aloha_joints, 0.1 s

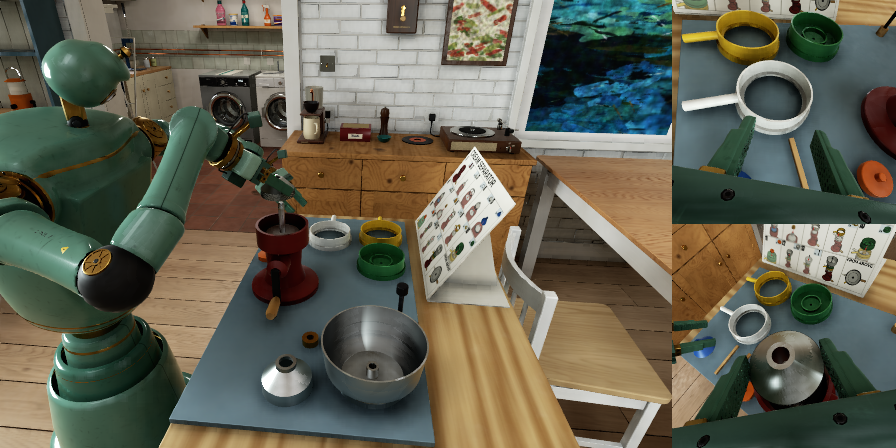R joints 96 27 -59 118 -147 98 12, 525 0 281, 56 52 -65, 68 -73 0, 69. L joints 54 80 -53 135 -149 52 30, 512 271 107, 73 -31 -61, -39 -92 1, 56. Torso joints 239. Base. Camera 720 -783 593, -8 89 -45, 100 9 1
[0.947, 1.394, -0.918, 2.347, -2.608, 0.905, 0.531, 0.51, 1.673, 0.475, -1.025, 2.061, -2.557, 1.708, 0.212, 0.63, 0.239, 0.000, 0.000, 0.000]

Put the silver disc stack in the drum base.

[0.947, 1.395, -0.918, 2.348, -2.607, 0.903, 0.531, 0.51, 1.650, 0.459, -1.043, 2.059, -2.588, 1.686, 0.231, 0.54, 0.239, 0.000, 0.000, 0.000]
